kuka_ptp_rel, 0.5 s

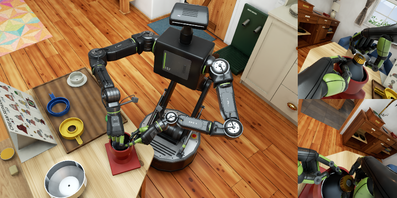R joints 93 27 -86 83 83 -59 16, 582 -33 941, 0 0 -100, 75 67 0, 26, tips 16 19 106, 16 76 108, 7 43 74, -10 40 66, -21 39 60. L joints 65 39 -87 115 -2 -47 150, 522 -16 898, 30 -86 -41, -95 -31 -5, 0, tips 32 -78 95, 30 -119 117, 6 -40 64, -10 -37 59, -22 -38 54. Torso joints 337. Base. Camera 1061 375 1965, -57 -31 -76, -52 85 3

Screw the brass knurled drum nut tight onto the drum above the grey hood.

R: PTP_REL {A1 2.10, A2 -0.77, A3 1.47, A4 -0.97, A5 1.58, A6 -2.75, A7 -0.44}
R: GRIP(27.7)
R: SET_thumb({thumb_x 0.5, thumb_y -1.6, thumb_z -0.6})
L: PTP_REL {A1 3.54, A2 10.46, A3 0.06, A4 7.06, A5 4.75, A6 3.32, A7 -1.39}
L: SET_index({index_x -0.5, index_y 2.8, index_z 0.4})
SET_base({forward -0.2, left -0.3, turn_left -0.14})
